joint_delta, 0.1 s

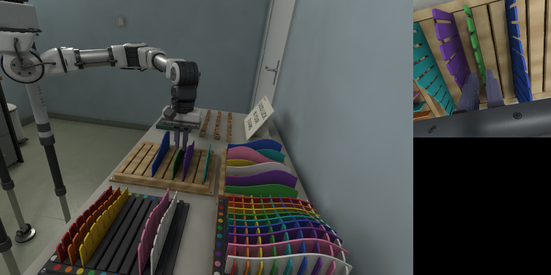R joints -38 97 90 93 83 89 36, 778 -82 61, 0 -1 -100, -100 1 0, 12. Torso joints 566. Base. Camera 885 -706 397, -4 90 -43, 99 9 10

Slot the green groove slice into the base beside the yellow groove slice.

R501488514503514487497500 B500500500
